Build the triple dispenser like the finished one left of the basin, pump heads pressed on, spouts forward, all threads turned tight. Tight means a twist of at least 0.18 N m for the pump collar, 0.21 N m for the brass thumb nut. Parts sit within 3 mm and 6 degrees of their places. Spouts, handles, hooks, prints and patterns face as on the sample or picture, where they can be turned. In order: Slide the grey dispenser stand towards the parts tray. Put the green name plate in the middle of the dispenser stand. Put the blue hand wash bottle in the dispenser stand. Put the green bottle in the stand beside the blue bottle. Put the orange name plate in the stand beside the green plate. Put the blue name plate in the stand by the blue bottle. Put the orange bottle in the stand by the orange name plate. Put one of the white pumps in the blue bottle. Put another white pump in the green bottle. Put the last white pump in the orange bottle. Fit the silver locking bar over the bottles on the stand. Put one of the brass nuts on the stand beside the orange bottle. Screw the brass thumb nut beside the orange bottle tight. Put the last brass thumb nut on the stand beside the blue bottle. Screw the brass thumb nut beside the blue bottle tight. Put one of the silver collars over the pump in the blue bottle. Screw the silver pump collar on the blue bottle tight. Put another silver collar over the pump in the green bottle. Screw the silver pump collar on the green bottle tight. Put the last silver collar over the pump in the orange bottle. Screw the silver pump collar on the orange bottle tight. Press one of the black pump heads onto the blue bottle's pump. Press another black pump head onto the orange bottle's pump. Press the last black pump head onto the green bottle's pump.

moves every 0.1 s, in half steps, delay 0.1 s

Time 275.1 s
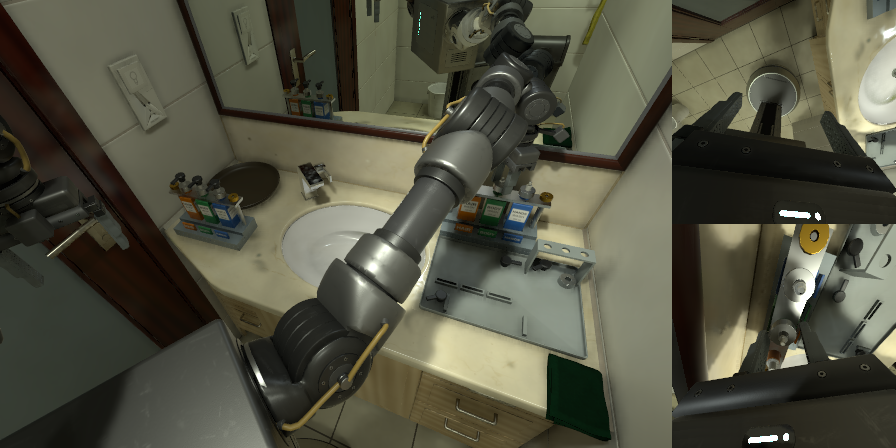C545 R593634407500600500515500401041e548565358 L394590328500600500584500554110e365515265

R500496500500380500500
R499498498500376500500
R499498498500376500500
R500500500500374500500
R500498500500374500500
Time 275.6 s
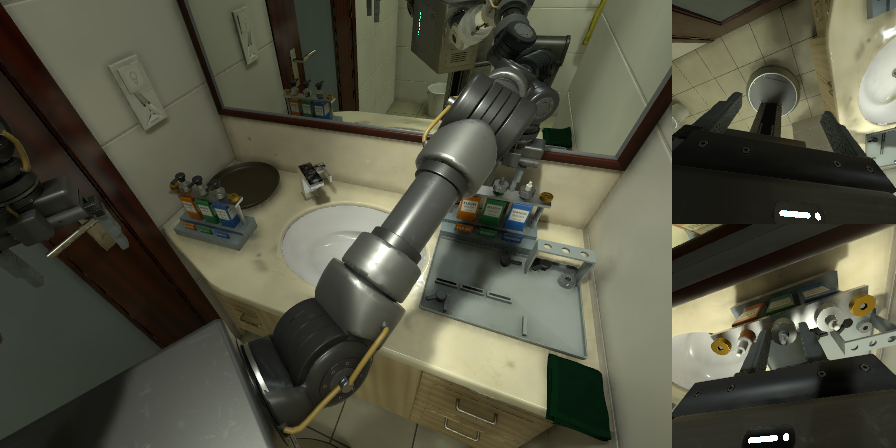C545 R593634407500600500593500463041e547559354 L394590328500600500584500554110e365515265

R500500500500378500500
R500498500502376499500
R500498500502378499500
R500498500502378499500
R500500500500374500500
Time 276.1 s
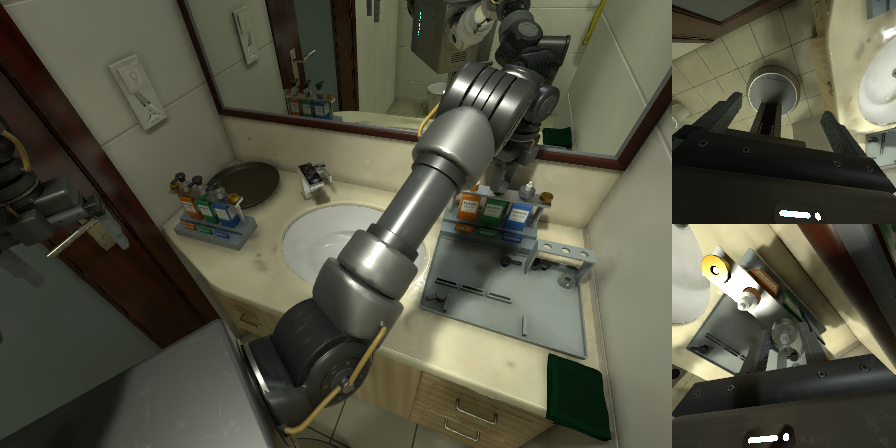C545 R593634407500600500575500566041e545553353 L394590328500600500584500554110e365515265

R500500500500376500500
R500498500500378500500
R500498500500378500500
R499500498500384500500
R497500499501424502500
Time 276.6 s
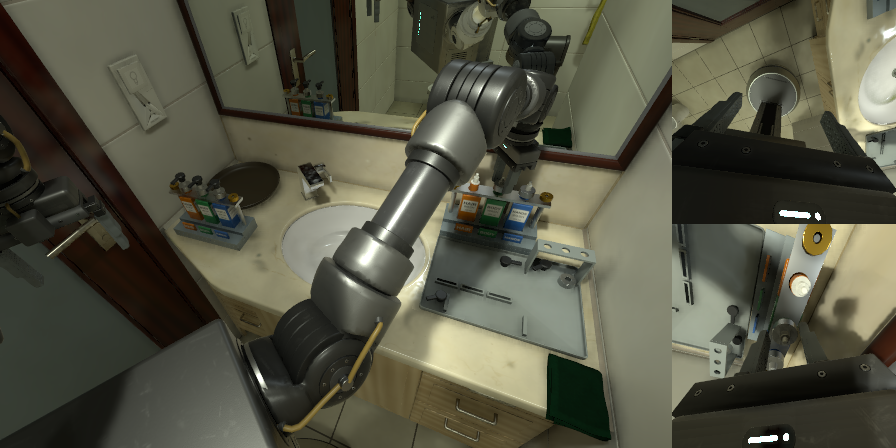C545 R593634407500600500477501597041e543552354 L394590328500600500584500554110e365514265

hold
hold
hold
R500500500502504499487
R500500500502516499500
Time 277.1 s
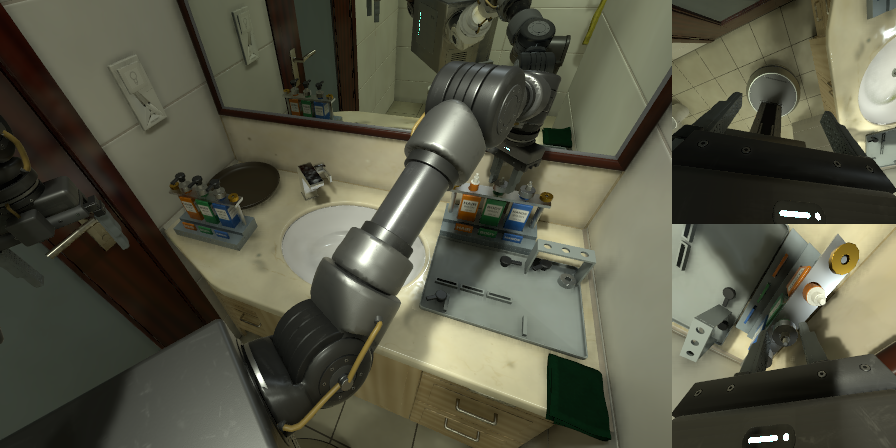C545 R593634407500600500455500589041e542552354 L394590328500600500584500554110e365515265

R500498500500556500500
R500498500500596500500
R500498500500618500500
R500498500500624500494
R500498500500624500500
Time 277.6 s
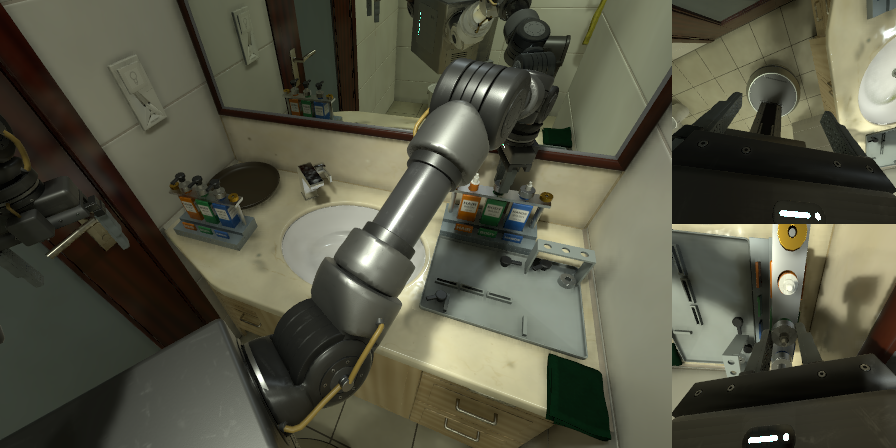C545 R593634407500600500521500598033e543551353 L394590328500600500584500554110e365515265

R500498500500624500500
R499498498500626500500
R499498498500626500500
R499498498500624500500
R499498498500624500500
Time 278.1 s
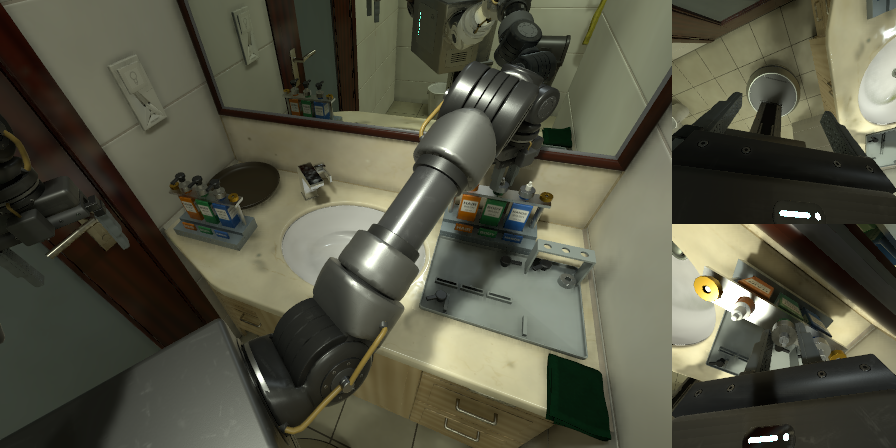C545 R593634407500600500597500526033e546554352 L394590328500600500584500554110e365515265

R499498498500624500500
R499498498498624501500
R499498498498624501500
R499498498500624500500
R499498498500626500500
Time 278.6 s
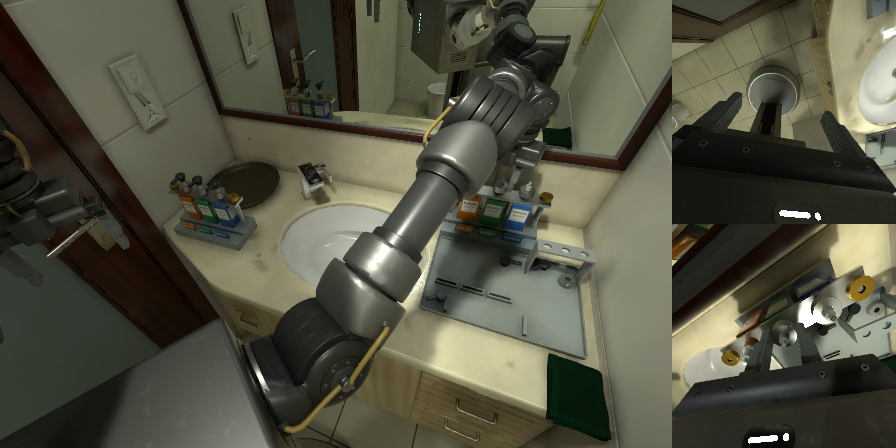C545 R593634407500600500568500426033e548559355 L394590328500600500584500554110e365514265

R499498498500618500500
R499498498500576500500
hold
R497498499500504500500
hold
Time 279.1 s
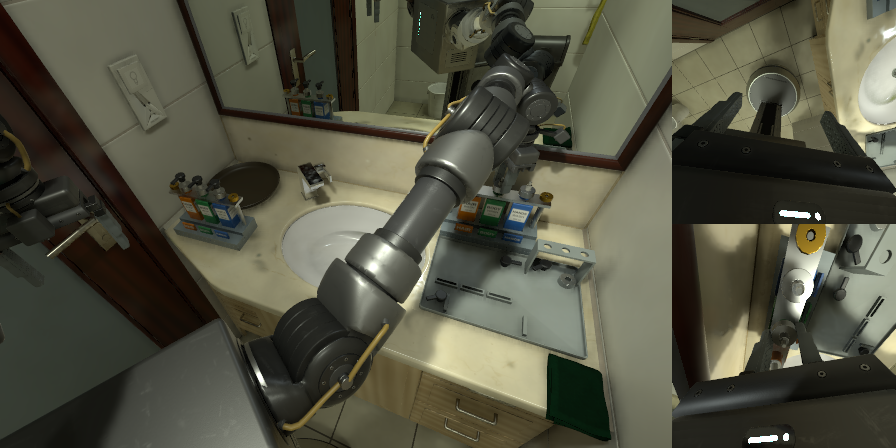C545 R593634407500600500507500400033e548565357 L394590328500600500584500554110e365514265

hold
R499498498500496500510
R499498498500486500508
R499498498500446500500
R500498500499404498500
R500498500499380498500
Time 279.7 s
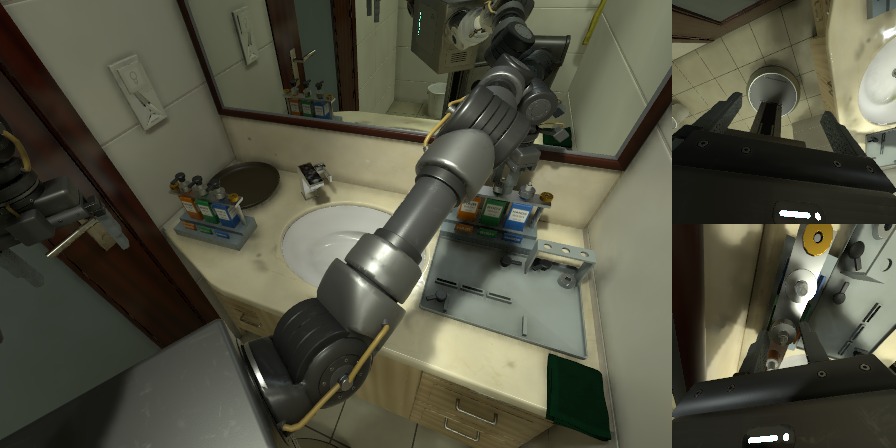C545 R593634407500600500522500402041e548563357 L394590328500600500584500554110e365514265

R500498500500376500500
R499498498500376500500
R499498498500376500500
R500498500500374500500
R500498500500376500500
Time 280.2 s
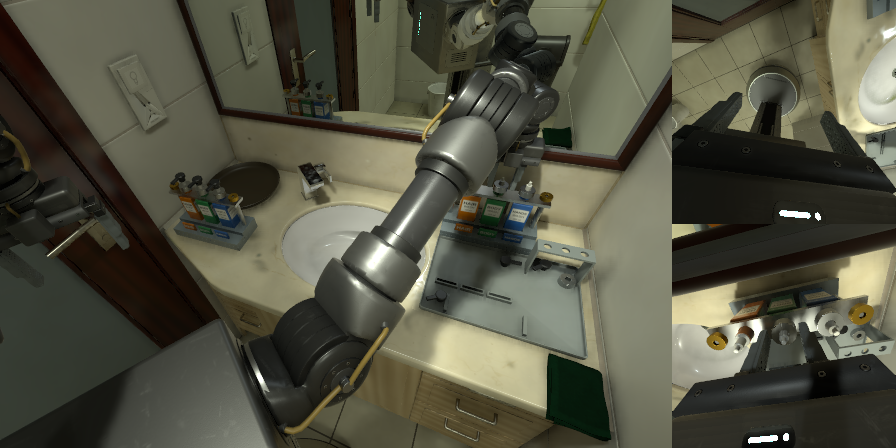C545 R593634407500600500596500473041e547557353 L394590328500600500584500554110e365515265

R500498500500378500500
R500500500500378500500
R500498500500374500500
R500500500500374500500
R500498500502378499500
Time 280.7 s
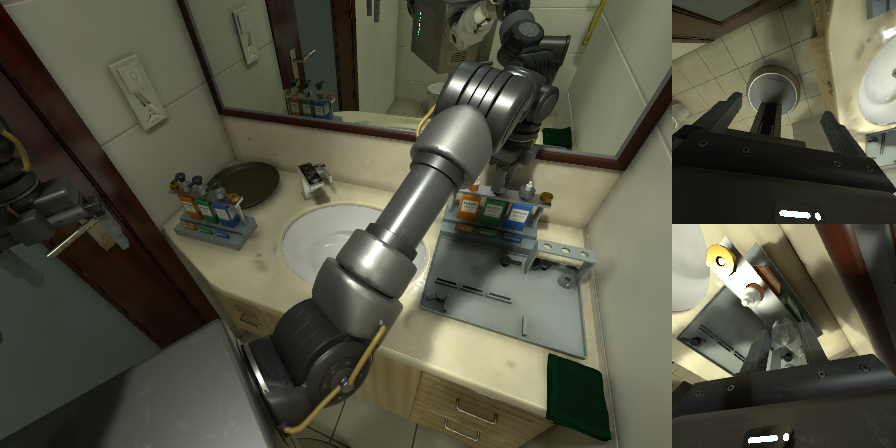C545 R593634407500600499568500574041e544553353 L394590328500600500584500554110e365515265

R500500500503376501500
R500500500501374502500
R500500500500384500500
R500500500500426500500
R497498499500468500500
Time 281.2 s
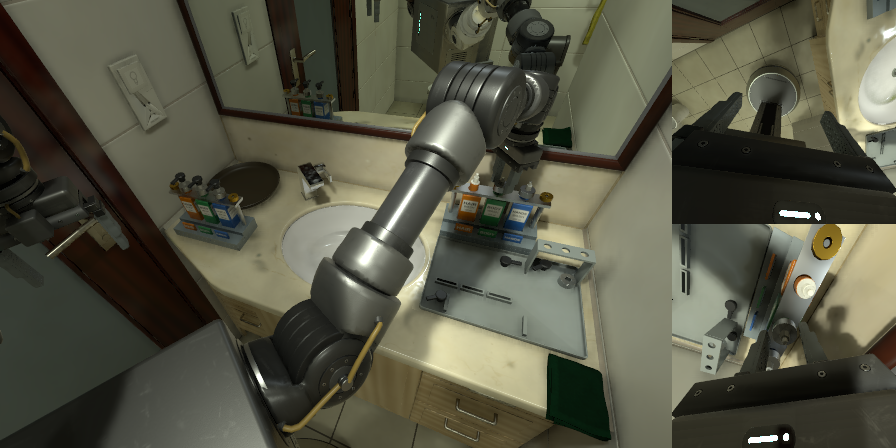C545 R593634407500600500468500595041e542552354 L394590328500600500584500554110e365515265

hold
R500498500
hold
R500500500
R500500500500504500487
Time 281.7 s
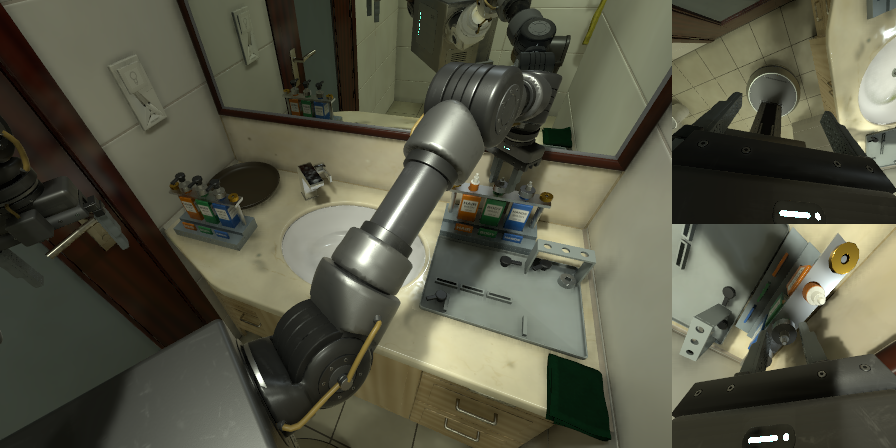C545 R593634407500600500455500589041e542552355 L394590328500600500584500554110e365515265

R499500498500506500500
R499500498500532500500
R500500500500576500500
R500500500500610500500
R500500500500624500500
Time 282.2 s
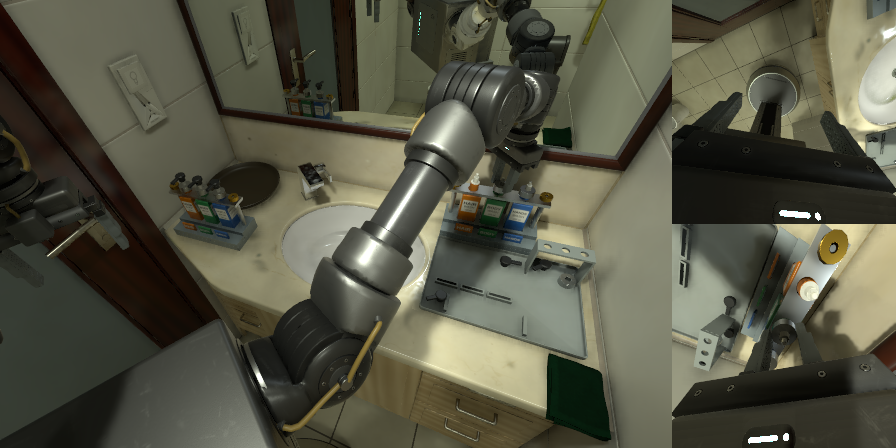C545 R593634407500600500479500598033e543552354 L394590328500600500584500554110e365515265

R500500500500626500493
R500500500500624500504
R499500498500624500500
R499500498499624498500
R500500500500624500500
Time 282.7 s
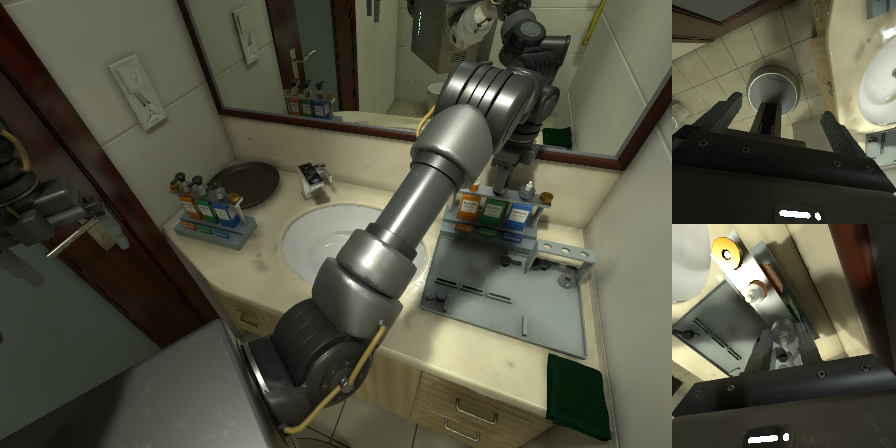C545 R593634407500600500577500564033e545553353 L394590328500600500584500554110e365515265

R500500500500624500500
R500500500500624500500
R500500500500624500500
R499500498500624500500
R499500498500624500500
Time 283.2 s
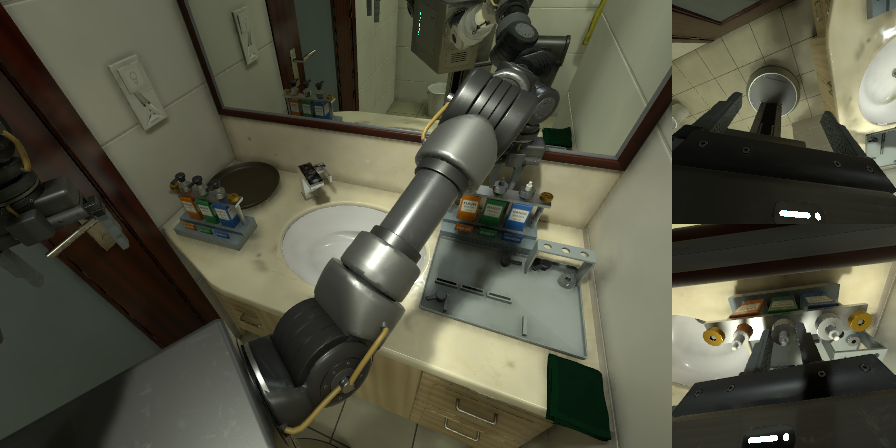C545 R593634407500600500592500461033e547557354 L394590328500600500584500554110e365515265

R499500498500624500500e503536519
R500500500500624500500
R500500500500598500500
R499500498500550500500
R499498498500516500500
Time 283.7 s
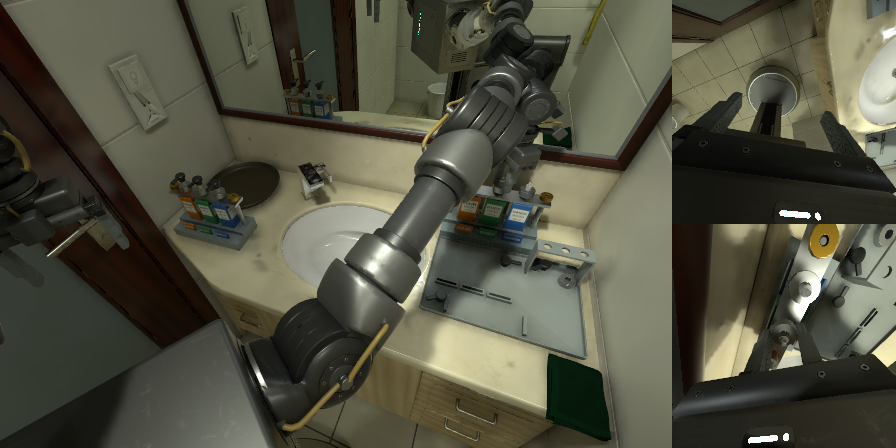C545 R593634407500600500514500401033e548565358 L394590328500600500584500554110e365515265

hold
hold
R499498498500496500510
R499498498500484500508
R499498498500444500500
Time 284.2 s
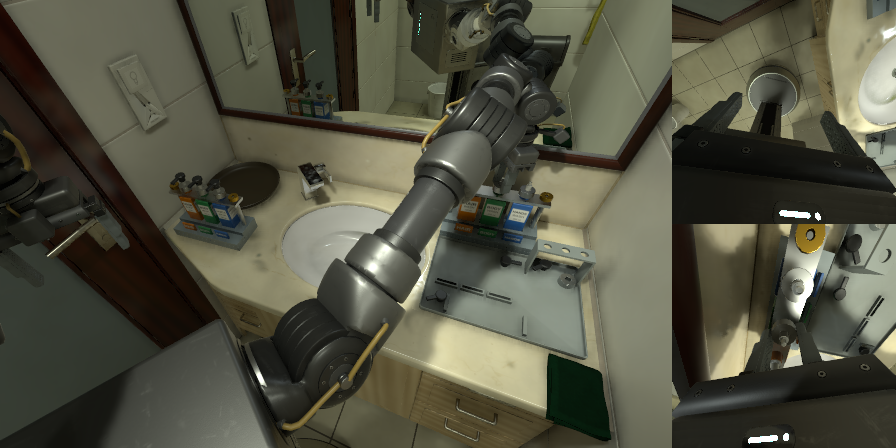C545 R593634407500600500507500400033e548565358 L394590328500600500584500554110e365515265

R500498500500404500500
R500498500500380500500
R500498500500376500500
R500498500500376500500
R499500498500376500500
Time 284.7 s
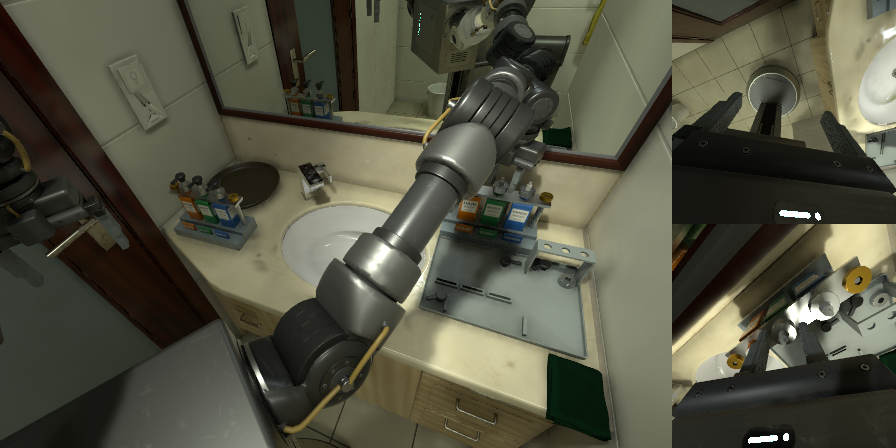C545 R593634407500600500576500435041e548560355 L394590328500600500584500554110e365515265

R499500498500376500500
R499500498500374500500
R500498500500376500500
R500498500502376499500
R500498500502376499500
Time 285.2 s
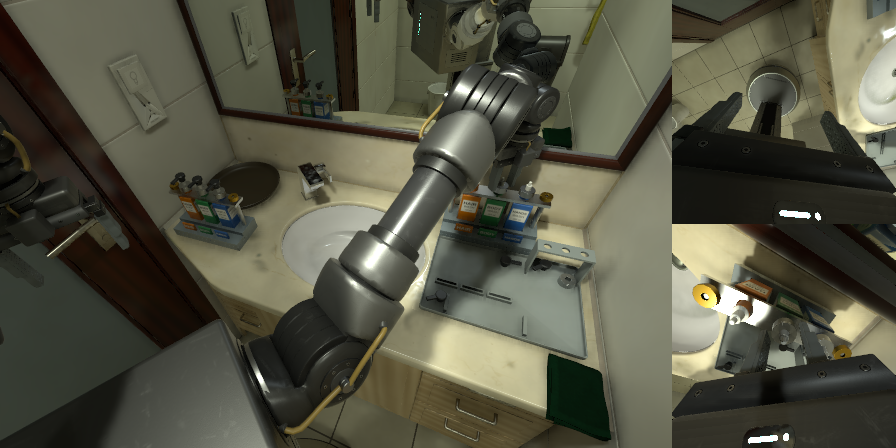C545 R593634407500600499593500538041e546554353 L394590328500600500584500554110e365515265

R500500500500374500500
R500500500500376500500
R498500501500378500500
R498498501500378500500
R500498500500382500500
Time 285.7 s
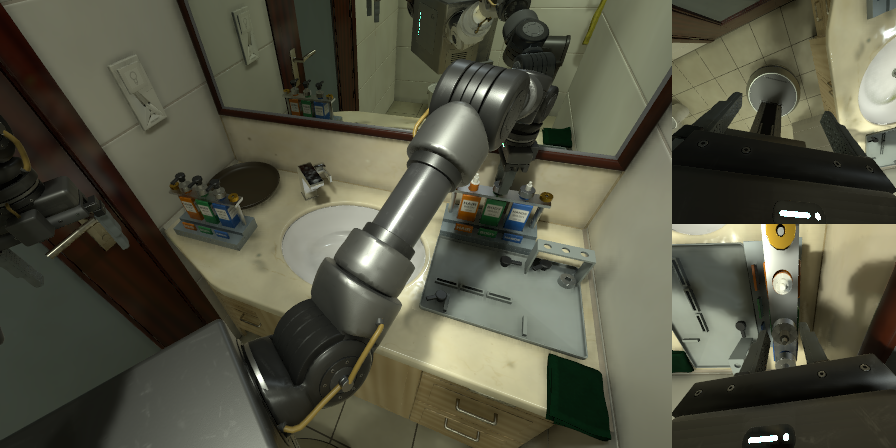C545 R593634407500600500510500599041e543552353 L394590328500600500584500554110e365515265

R500498500501422502500
hold
hold
hold
R498500501502504499485
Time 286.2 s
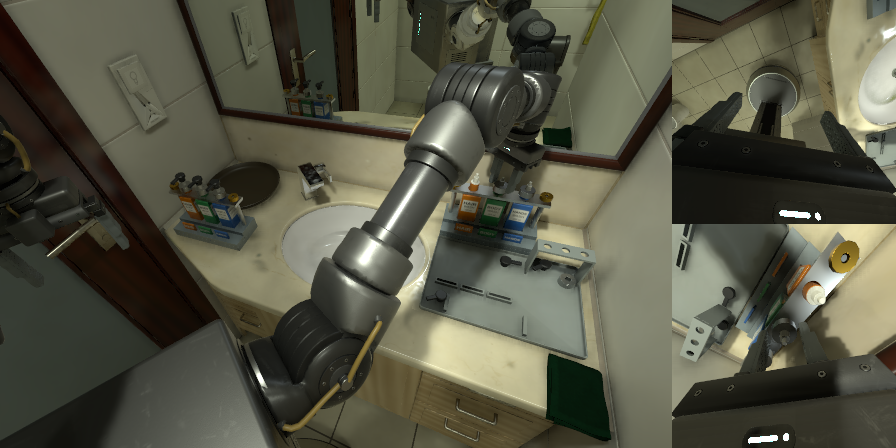C545 R593634407500600500455500589041e542552354 L394590328500600500584500554110e365515265

R500500500502514499500
R500500500500554500500
R500500500500594500500
R499500498500616500500
R499500498500622500493
